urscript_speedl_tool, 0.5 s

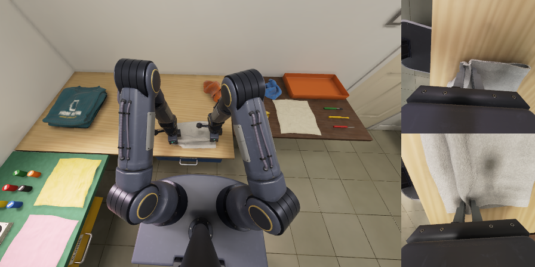R 78 766 395, 0 100 2, 4 -2 100, 14. L -158 766 380, 0 100 2, -13 -2 99, 16. Base. Head 3 60. Camera 1544, 0 87 49, 100 0 0

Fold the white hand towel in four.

speedl(in_tool([0.000, 0.007, 0.000, 0.00, 0.01, 0.00]), a=5) # right
rq_move(239) # right
speedl(in_tool([0.000, 0.006, 0.002, 0.01, 0.00, 0.00]), a=5) # left
rq_move(237) # left
set_base([0.000, 0.000, 0.000])
set_head([0.00, 0.00])
